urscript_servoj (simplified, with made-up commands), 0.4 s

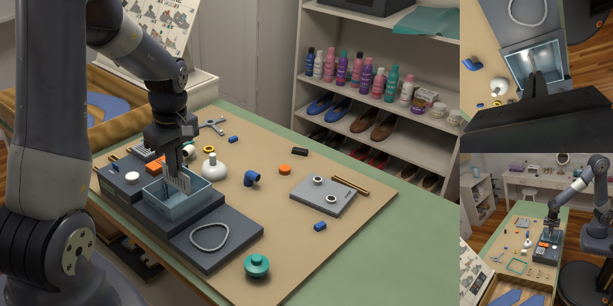R joints -24 28 104 0 48 113, 402 149 139, 0 0 -100, -100 -1 0, 3. Torso joints 538. Base. Camera -73 -506 716, 58 59 -56, 71 -71 -2
servoj([-0.4109, 0.4812, 1.8189, 0.0004, 0.8431, 1.9743])
rq_move(248)
set_torso([0.538])
set_base([0.000, 0.000, 0.0000])

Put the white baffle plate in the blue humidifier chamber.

servoj([-0.4120, 0.5209, 1.8343, 0.0004, 0.7875, 1.9754])
rq_move(246)
set_base([0.000, 0.000, -0.0001])
